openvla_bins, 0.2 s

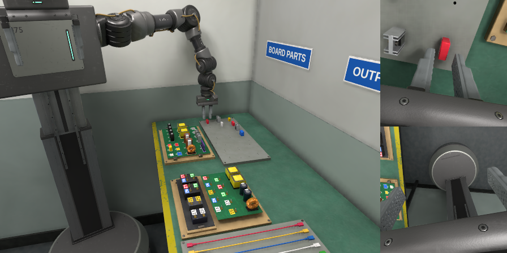R -307 -155 542, 3 91 42, -87 23 -44, 110. L 94 -56 1362, 3 91 42, -98 11 -16, 25. Base. Camera 564, -3 -91 -42

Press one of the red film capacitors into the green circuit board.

128 128 128 128 128 128 255 128 129 128 128 128 128 57 128 128 128
